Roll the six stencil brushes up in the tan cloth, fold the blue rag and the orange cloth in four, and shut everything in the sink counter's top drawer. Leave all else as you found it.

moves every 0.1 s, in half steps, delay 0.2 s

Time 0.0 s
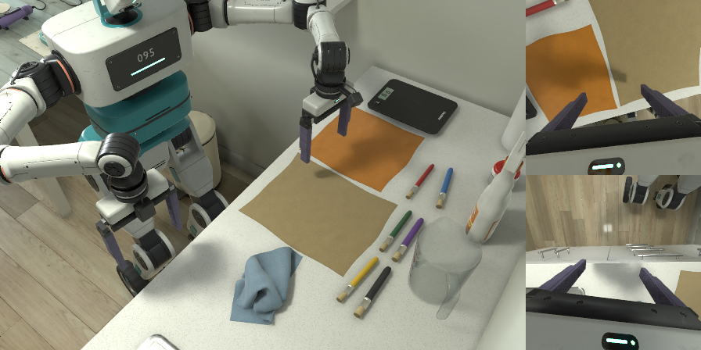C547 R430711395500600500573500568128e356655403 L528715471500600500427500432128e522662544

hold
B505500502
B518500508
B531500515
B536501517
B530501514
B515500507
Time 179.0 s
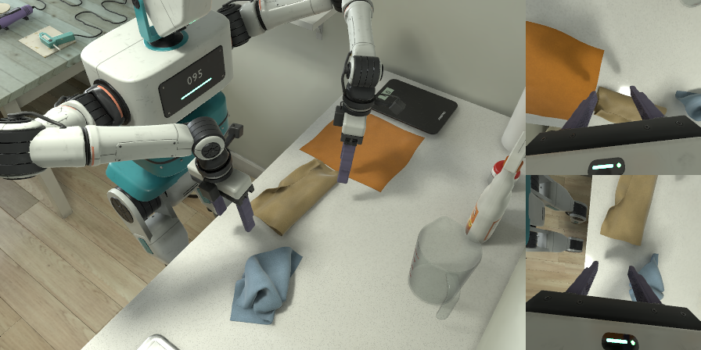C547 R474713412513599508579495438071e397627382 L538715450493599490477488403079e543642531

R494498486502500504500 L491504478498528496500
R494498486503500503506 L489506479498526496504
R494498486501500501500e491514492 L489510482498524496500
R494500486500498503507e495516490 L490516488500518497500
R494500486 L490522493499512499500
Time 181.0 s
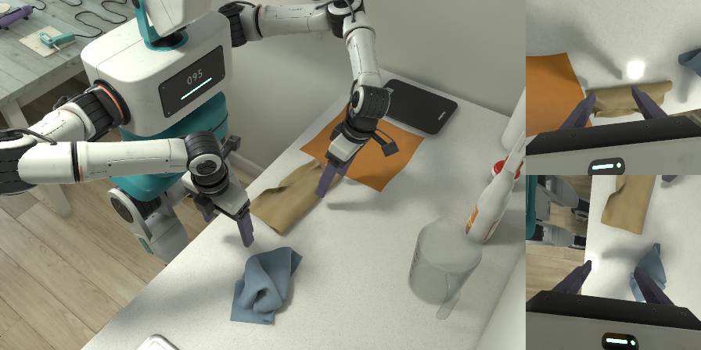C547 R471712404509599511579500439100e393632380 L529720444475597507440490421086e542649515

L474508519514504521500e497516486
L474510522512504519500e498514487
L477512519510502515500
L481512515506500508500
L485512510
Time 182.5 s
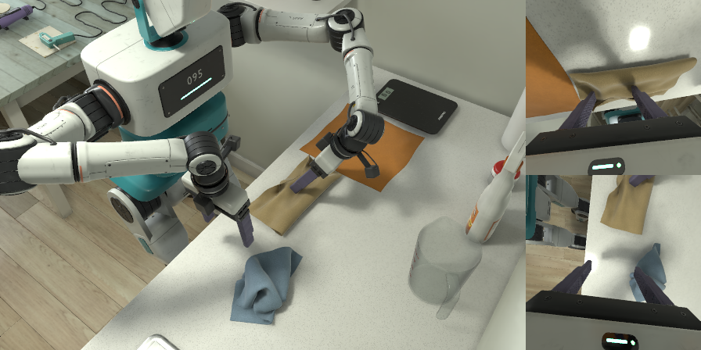C547 R471712404509599512579500439100e393632380 L515727455458587527440495420086e542657511

L484514515
L482514516506502497500
L484516518
L484518518
L482518519
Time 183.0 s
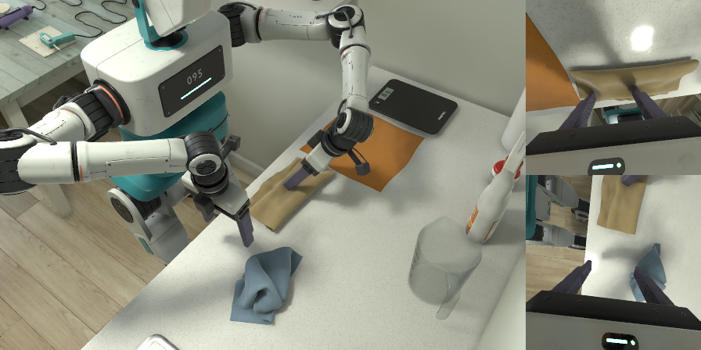C547 R471712404509599512579500439100e393632379 L511727457460587528440498420086e542655512

L480518522
L478520523e500496503
L478520523
L478518523
L477518525
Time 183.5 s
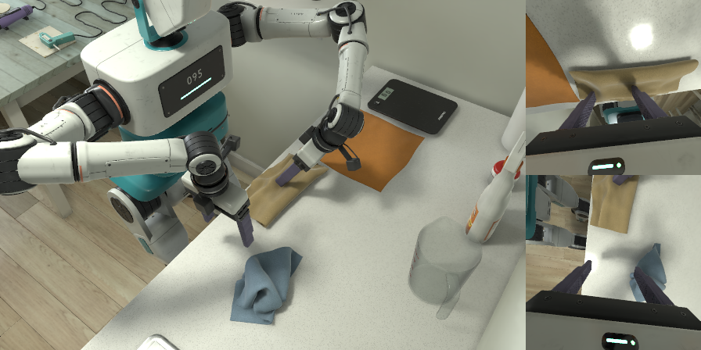C547 R471712404509599512579500439100e393632379 L506727461459587528440497420086e543654515

L477518525
L478512523
L482508522
L486504517
L492500512
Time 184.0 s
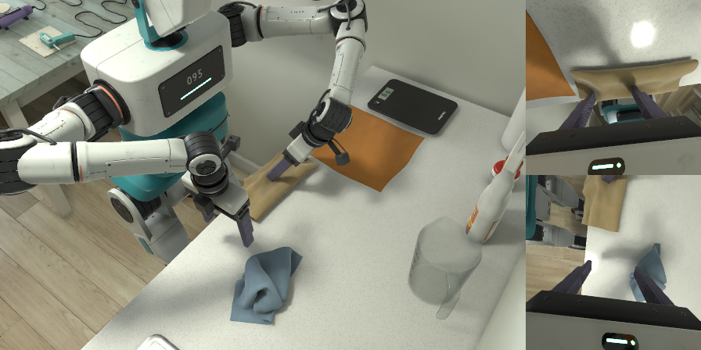C547 R471712404509599512579500439100e393632380 L500727465459587528440498420086e544653518

L495500506
hold
hold
hold
hold
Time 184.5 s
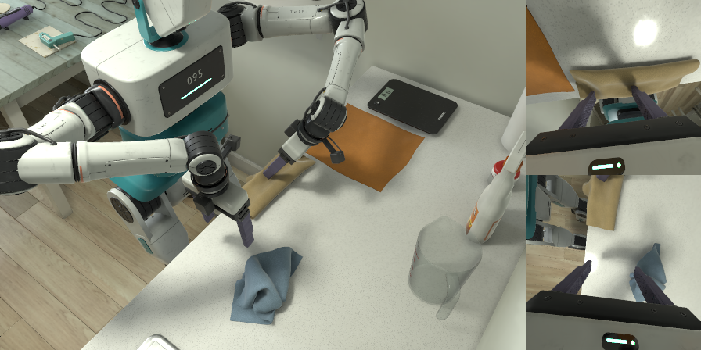C547 R471712404509599512579500439100e393632380 L499727467460587530440500420086e544653518

R500500500 L503492500500500497500
L507482498497500494500
R500500503 L511472494494500492500
R502500504499500501500 L515468495494498492497
R502500504 L521470501494492492500
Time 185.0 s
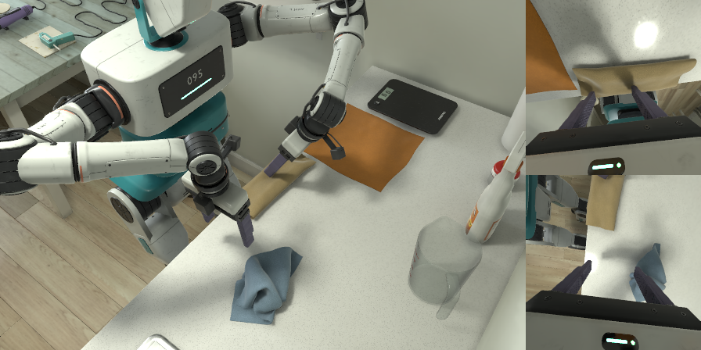C547 R471712404509599512579500439100e393632380 L500724467463588529440500420086e543651519

R502500504 L529476507495486490492e501474534
L533484514497480489500e502476542
R500500503 L537490518497476489487e505484551
R502500504 L542492523497472489500e505490554
R500500506 L542492523497472489495e502490554
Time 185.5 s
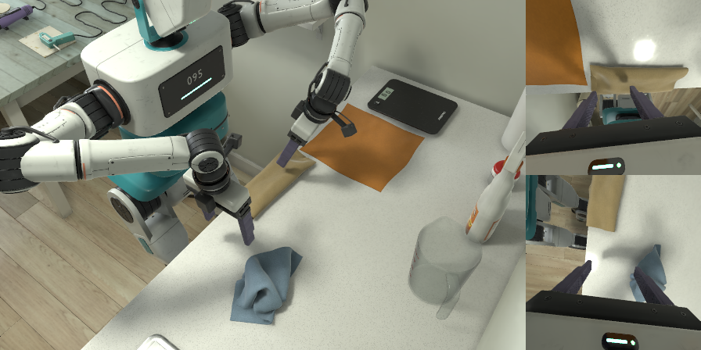C547 R471712405508599511579500439100e394631380 L507717468469593520450502413073e543645526

R500502506499500501500 L542494523497474489500e500494550
R502500504 L539492523498474490496e499494548
R505500507 L541492524498472490500e498494550
R506500514 L542492523497472489495e496496548
R512502525497500500500 L542492523497472489500e495496544
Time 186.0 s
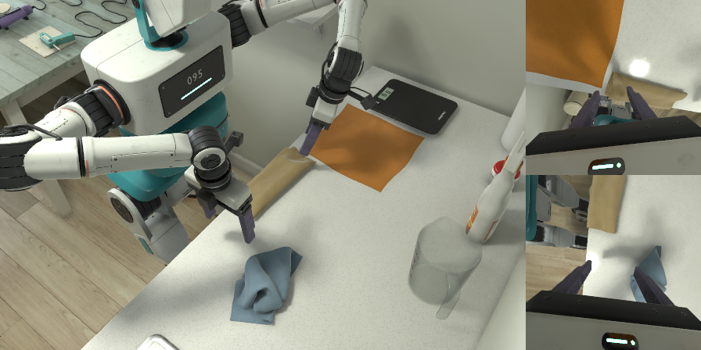C547 R472712407507599510579500439100e395630380 L519715475474596509475503403064e544642541

R520504535496500502500 L542492523498472487495
R524502542497500503500 L543494524498474487500
R527502544497500503500 L542494523498474490496
R527502547 L539494520500472492500
R529502548499500501500 L537496516500472492500
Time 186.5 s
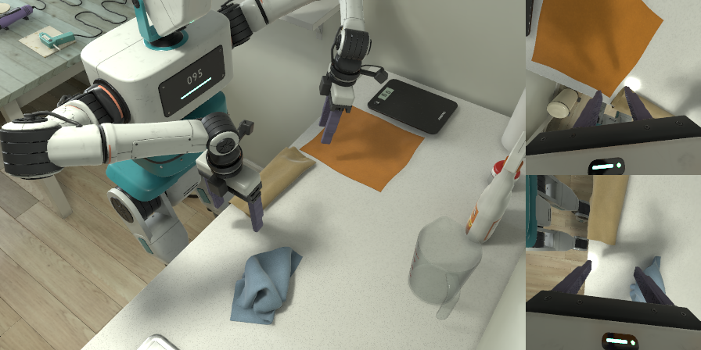C547 R476712415506600508579500439100e403627383 L530713481484599501502501400050e543642555

R527502547497500503500e551482531 L534498510501472493500
R527504547e551482534 L530502506503470494497
R529502548497500500500e548488531 L528504505503470494500
R529502546497500500500e548492531 L527502503501472496500
R527504547497500503500 L527502503501472496500
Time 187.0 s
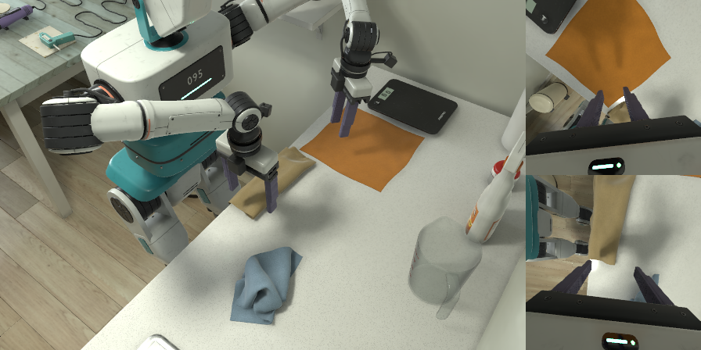C547 R484713429503600505579500439100e418622390 L540712484491600498530501405047e541643561

R529502548 L527504503503470494497e497492500
R527502547499500501500 L527504503503470494500e497492500
R527502544496500502500 L527502503501472496500e499496501
R526504546 L528504505503472497500
R526504546499500501500 L528504505503470497497
